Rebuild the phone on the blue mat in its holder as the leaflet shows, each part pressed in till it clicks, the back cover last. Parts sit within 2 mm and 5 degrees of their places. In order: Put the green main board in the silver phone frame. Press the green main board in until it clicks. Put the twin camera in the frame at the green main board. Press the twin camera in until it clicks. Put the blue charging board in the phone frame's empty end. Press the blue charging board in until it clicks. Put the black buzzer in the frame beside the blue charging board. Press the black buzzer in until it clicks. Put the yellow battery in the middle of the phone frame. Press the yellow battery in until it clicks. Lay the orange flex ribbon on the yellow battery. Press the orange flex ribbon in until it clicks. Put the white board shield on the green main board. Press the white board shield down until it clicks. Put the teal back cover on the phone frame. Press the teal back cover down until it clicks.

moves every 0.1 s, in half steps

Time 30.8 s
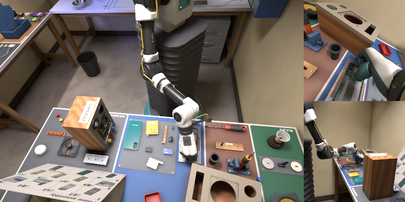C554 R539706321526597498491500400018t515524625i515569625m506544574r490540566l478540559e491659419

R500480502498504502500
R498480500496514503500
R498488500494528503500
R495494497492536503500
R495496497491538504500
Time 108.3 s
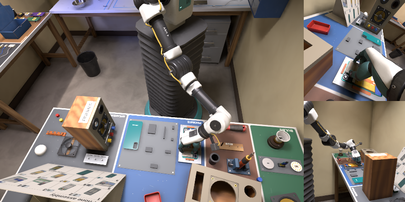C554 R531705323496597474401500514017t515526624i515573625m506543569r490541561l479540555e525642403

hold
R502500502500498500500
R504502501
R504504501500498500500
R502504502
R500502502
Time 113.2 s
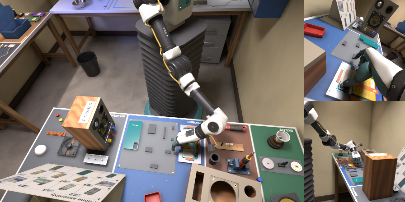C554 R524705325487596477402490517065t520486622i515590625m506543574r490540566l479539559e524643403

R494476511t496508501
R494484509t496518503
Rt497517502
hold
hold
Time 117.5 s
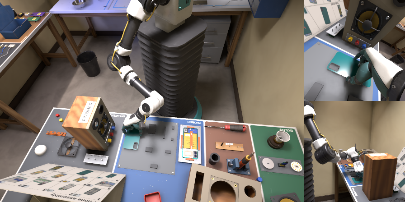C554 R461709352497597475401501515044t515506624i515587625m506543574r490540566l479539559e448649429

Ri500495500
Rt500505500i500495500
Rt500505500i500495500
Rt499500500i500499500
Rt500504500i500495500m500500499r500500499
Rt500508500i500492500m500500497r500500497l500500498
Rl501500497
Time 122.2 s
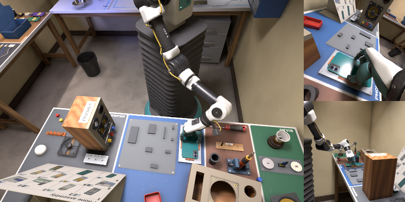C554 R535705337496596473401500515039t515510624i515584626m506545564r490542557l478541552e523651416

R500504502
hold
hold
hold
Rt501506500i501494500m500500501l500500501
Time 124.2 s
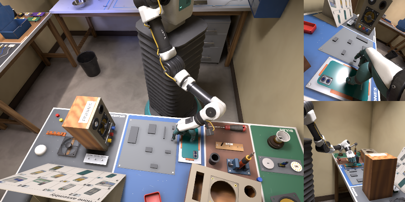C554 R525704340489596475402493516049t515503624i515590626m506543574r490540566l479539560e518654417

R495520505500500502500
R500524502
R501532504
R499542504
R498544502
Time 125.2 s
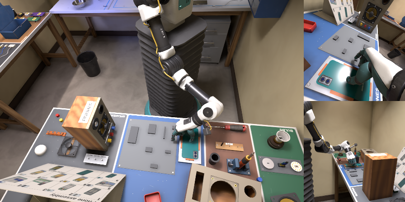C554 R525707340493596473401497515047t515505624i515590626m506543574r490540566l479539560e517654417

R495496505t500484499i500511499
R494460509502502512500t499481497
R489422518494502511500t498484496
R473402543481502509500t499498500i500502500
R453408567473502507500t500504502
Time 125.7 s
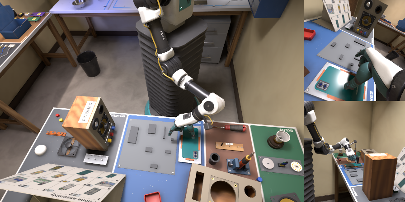C554 R522695342488595470402493516071t514486622i515602625m506543574r490540566l479539560e514658422

R441422578468500506500
R442432573468500506500
R457448554474500505500
R472464537483502505500
R487480519
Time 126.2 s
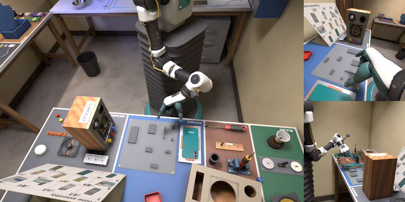C554 R510680357485585450402493518066t515491624i515602625m506543574r490540566l479539560e503664440

hold
R500498502498500500500
hold
hold
hold
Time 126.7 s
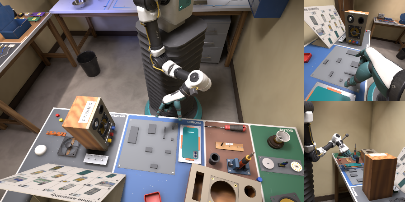C554 R509679358484584448402493519066t515491624i515602625m506543574r490540566l479539560e502665442

hold
hold
R504498501
hold
hold
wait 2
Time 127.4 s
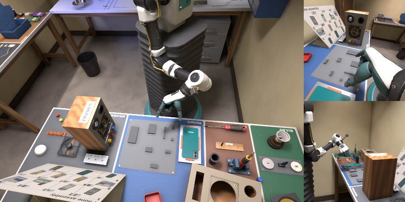C554 R510679358484584448402493519066t515491624i515602625m506543574r490540566l479539560e503665442

hold
hold
hold
hold
hold
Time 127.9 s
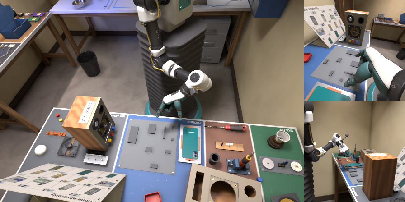C554 R510679358484584448402493519066t515491624i515602625m506543574r490540566l479539560e503665442

done
